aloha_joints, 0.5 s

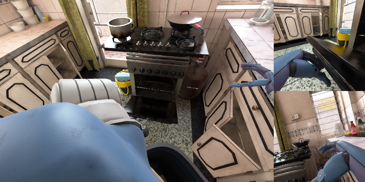R joints 75 29 -86 101 9 -7 123, 707 200 924, -15 92 -37, 89 29 35, 116, tips 15 -27 139, 23 111 142, 6 111 142, -11 111 137. L joints -23 2 12 93 -54 -68 153, 282 556 296, 45 46 -76, 61 -78 -11, 36, tips 15 -15 144, 21 -66 142, 6 -68 142, -10 -68 137. Torso joints 303. Camera 67 70 1344, 29 59 -75, 86 -51 -7
[-0.397, 0.039, 0.207, 1.629, -0.943, -1.185, 2.676, 0.31, 0.015, -0.015, 0.144, 0.021, -0.066, 0.142, 0.006, -0.068, 0.142, -0.010, -0.068, 0.137, 1.311, 0.512, -1.493, 1.769, 0.155, -0.118, 2.155, 1.00, 0.015, -0.027, 0.139, 0.023, 0.111, 0.142, 0.006, 0.111, 0.142, -0.011, 0.111, 0.137, 0.303]

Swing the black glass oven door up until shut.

[-0.410, 0.192, 0.170, 1.813, -0.799, -1.344, 2.572, 0.34, 0.015, -0.015, 0.145, 0.027, -0.072, 0.143, 0.006, -0.068, 0.142, -0.010, -0.068, 0.137, 1.309, 0.512, -1.493, 1.768, 0.154, -0.117, 2.154, 1.00, 0.015, -0.027, 0.139, 0.023, 0.111, 0.142, 0.006, 0.111, 0.142, -0.011, 0.111, 0.137, 0.303]
